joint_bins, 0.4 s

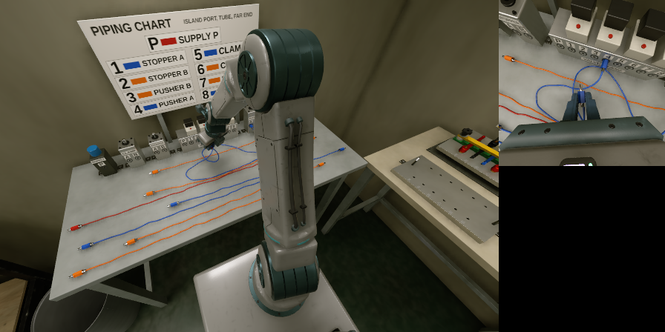R joints 14 21 16 116 7 20 -31, 588 30 97, 40 14 -90, 41 -91 4, 13. Torso joints 480. Base. Head -24 49. Camera -6 119 638, 60 -27 -76, -41 -91 0

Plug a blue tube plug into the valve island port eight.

142 130 106 124 135 129 147 0 128 128 128 128 128 128
